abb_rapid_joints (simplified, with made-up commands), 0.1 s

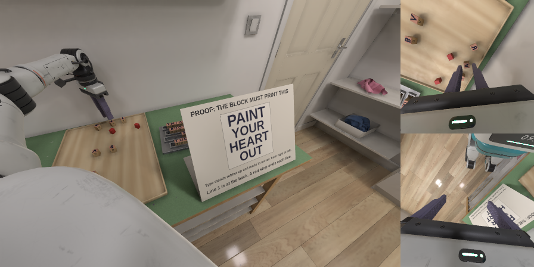R joints 155 31 -114 94 -36 101 -123, 343 -146 377, 0 0 -100, 0 100 0, 128. L joints 106 80 -108 44 -86 90 146, 348 742 69, 1 0 -100, -6 100 0, 31. Torso joints 289. Base. Head 34 43. Camera 139 46 464, 61 41 -68, 56 -83 0
T_ROB_R: MoveAbsJ [155.1,30.6,-113.8,93.9,-35.7,101.4,-123.2], v10, fine, tool0;
T_ROB_R: g_MoveTo 128.0;
T_ROB_L: MoveAbsJ [105.7,80.4,-108.2,43.7,-86.2,89.5,146.4], v10, fine, tool0;
T_ROB_L: g_MoveTo 30.7;
Set_torso [289.0];
Set_base [0.0,0.0,0.0];
Set_head [33.8,42.6];

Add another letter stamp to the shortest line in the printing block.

T_ROB_L: MoveAbsJ [104.2,80.3,-108.5,43.4,-85.0,88.3,146.9], v80, fine, tool0;
Set_head [33.7,42.5];
